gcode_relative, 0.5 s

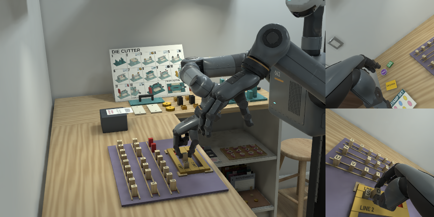R 499 -12 886, 2 2 -100, 94 -35 2, 4, tips 17 32 123, 25 61 125, 6 44 67, -13 41 60. L 504 337 1111, 0 0 -100, -100 0 0, 96, tips 17 13 122, 29 -106 123, 6 -107 125, -18 -107 121. Camera 875 1169 1449, -24 -92 -31, -96 26 -4

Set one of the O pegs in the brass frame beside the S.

T1 G91 G1 X-0.1 Y2.5 Z-21.8 A0.0 B0.0 C0.0 S2.9
T1 M100 (thumb) -0.4 -4.6 1.0
T1 M100 (index) 0.0 4.6 1.2
T2 G91 G1 X0.1 Y-0.1 Z0.0
